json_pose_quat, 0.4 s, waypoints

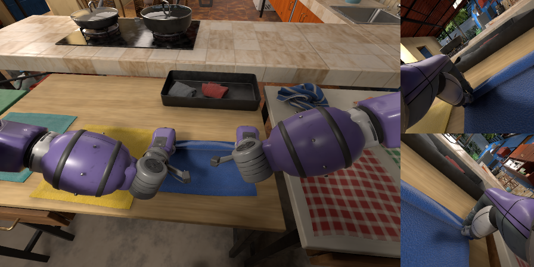R 518 -137 836, 26 -15 -95, 95 -14 28, 0, tips 13 38 125, 17 53 126, 4 52 126, -12 47 122. L 527 94 836, 46 -1 -89, -89 2 -46, 1, tips 13 -37 125, 19 -54 126, 4 -53 126, -13 -48 122. Base. Head 0 49. Camera 166 0 1306, 66 0 -75, 0 -100 0
{"right": {"position": [0.518, -0.137, 0.836], "rotation": [0.143, 0.754, 0.639, 0.053], "gripper": 0.000, "thumb": [0.013, 0.038, 0.125], "index": [0.017, 0.053, 0.126], "middle": [0.004, 0.052, 0.126], "ring": [-0.012, 0.047, 0.122]}, "left": {"position": [0.527, 0.094, 0.836], "rotation": [0.169, -0.678, 0.695, -0.169], "gripper": 0.001, "thumb": [0.013, -0.037, 0.125], "index": [0.019, -0.054, 0.126], "middle": [0.004, -0.053, 0.126], "ring": [-0.013, -0.048, 0.122]}, "base": [0.000, 0.000, 0.000], "head": [0.001, 0.849]}

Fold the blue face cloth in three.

{"right": {"position": [0.512, -0.138, 0.828], "rotation": [0.146, 0.754, 0.639, 0.057], "thumb": [0.018, 0.064, 0.115], "index": [0.019, 0.036, 0.119], "middle": [0.005, 0.044, 0.122], "ring": [-0.012, 0.046, 0.122]}, "left": {"position": [0.520, 0.095, 0.828], "gripper": 0.000, "thumb": [0.017, -0.062, 0.115], "index": [0.019, -0.036, 0.119], "middle": [0.004, -0.046, 0.122], "ring": [-0.013, -0.047, 0.122]}, "base": [0.000, -0.001, 0.000], "head": [0.002, 0.849]}
